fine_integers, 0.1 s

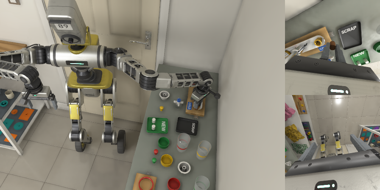R 388 -111 258, 0 0 -100, 0 -100 0, 110. L 229 672 115, 0 0 -100, 70 -71 0, 18. Camera 1116 371 1190, -66 -1 -75, -3 100 2
38849,-11088,25783,31411,-22,-22,11000,22926,67155,11460,-29068,-11888,72,1837

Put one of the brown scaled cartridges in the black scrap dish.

38835,-11070,25805,31415,-44,-20,11000,27393,65466,9934,-29086,-11892,52,0
